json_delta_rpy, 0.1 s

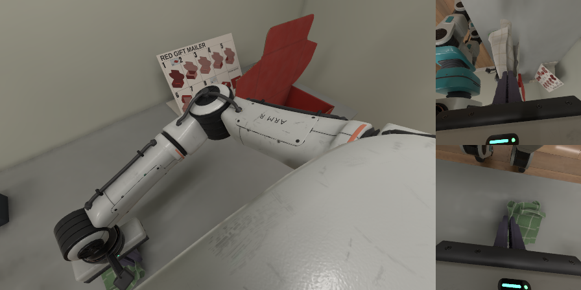R 321 98 15, 0 4 -100, -6 100 4, 5. L 359 330 369, 4 -71 -70, 100 6 0, 2. Base. Head -36 50. Camera 132 -45 581, 52 -38 -77, -59 -81 0

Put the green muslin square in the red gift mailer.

{"right": {"position": {"x": 0.4, "y": -0.1, "z": 2.5}, "grip": 0.00}, "left": {"grip": 0.00}}
